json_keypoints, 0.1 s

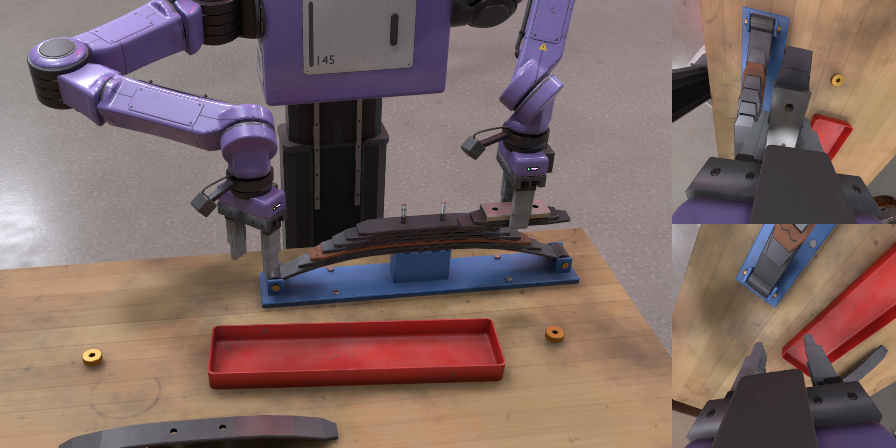R 432 -227 130, 1 0 -100, 71 70 0, 54. L 443 189 168, 0 0 -100, 100 -6 0, 40. Base. Camera 1518 -311 894, -82 16 -55, 19 98 0
{"right": {"points": [431.4, -226.5, 249.9, 405.8, -252.8, 129.8, 458.2, -200.9, 130.0]}, "left": {"points": [442.7, 189.1, 288.2, 472.5, 187.2, 168.2, 412.8, 190.6, 168.2]}, "base": [0.0, 0.0, 0.000]}

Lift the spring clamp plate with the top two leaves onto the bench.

{"right": {"points": [418.7, -156.8, 268.8, 387.2, -176.9, 148.9, 449.2, -137.1, 148.6]}, "left": {"points": [472.6, 245.8, 256.0, 497.9, 244.7, 136.1, 448.4, 247.5, 135.9]}}
